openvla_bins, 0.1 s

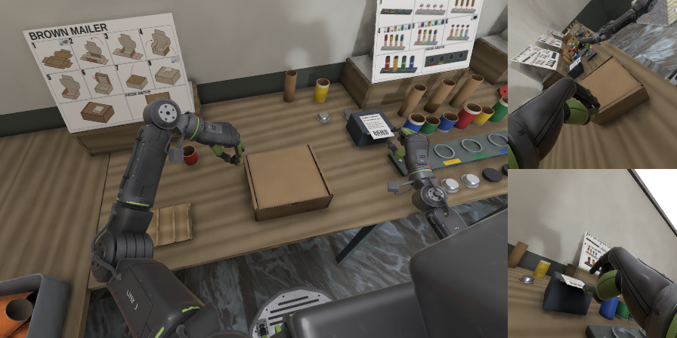R 449 -104 777, -15 -48 87, 9 -88 -47, 14, tips 15 27 125, 15 67 126, 6 44 75, -10 40 66, -21 39 59. L -58 -25 662, 19 55 81, -96 27 5, 0, tips 16 -44 123, 24 -54 126, 6 -50 125, -10 -41 60, -22 -40 55. Base. Camera 686, -3 -59 -81

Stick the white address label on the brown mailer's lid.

127 129 128 128 128 128 37 128 128 128 128 128 128 128 128 128 128 128 128 128 128 128 128 128 128 128 128 128 0 128 128 128 128 128 128 128 128 128 128 128 128 128 128 128 128 128 128
